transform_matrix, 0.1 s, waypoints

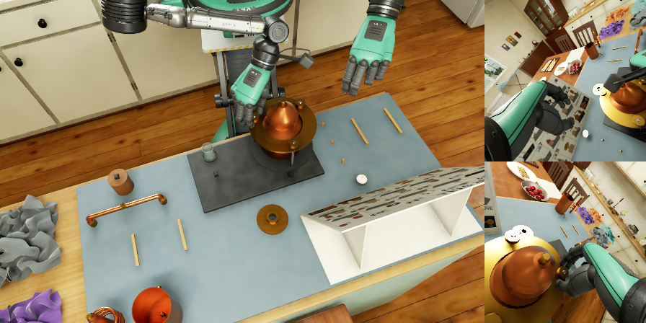R 419 -7 190, 1 -1 -100, 72 -70 1, 31, tips 15 24 125, 24 70 126, 6 69 126, -10 40 66, -21 39 59. L 480 203 342, 13 -6 -99, -87 47 -14, 27, tips 15 -26 124, 23 -67 125, 7 -68 125, -10 -40 66, -21 -39 59. Base. Camera 999 -45 929, -52 -1 -85, 9 99 -7
right matrix: 0.698 0.716 0.011 0.419 0.716 -0.698 -0.006 -0.007 0.003 0.011 -1.000 0.190; gripper: 0.031; thumb: 0.015 0.024 0.125; index: 0.024 0.070 0.126; middle: 0.006 0.069 0.126; ring: -0.010 0.040 0.066; little: -0.021 0.039 0.059
left matrix: -0.474 -0.871 0.126 0.480 -0.880 0.470 -0.065 0.203 -0.003 -0.142 -0.990 0.342; gripper: 0.027; thumb: 0.015 -0.026 0.124; index: 0.023 -0.067 0.125; middle: 0.007 -0.068 0.125; ring: -0.010 -0.040 0.066; little: -0.021 -0.039 0.059
base: 0.000 0.000 0.000

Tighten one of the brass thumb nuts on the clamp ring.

right matrix: 0.300 0.954 0.007 0.418 0.954 -0.300 -0.002 -0.008 0.000 0.008 -1.000 0.189; middle: 0.006 0.070 0.124
left matrix: -0.474 -0.871 0.126 0.480 -0.880 0.470 -0.064 0.202 -0.003 -0.142 -0.990 0.341; gripper: 0.026; thumb: 0.014 -0.026 0.125; index: 0.023 -0.068 0.125; little: -0.021 -0.040 0.060
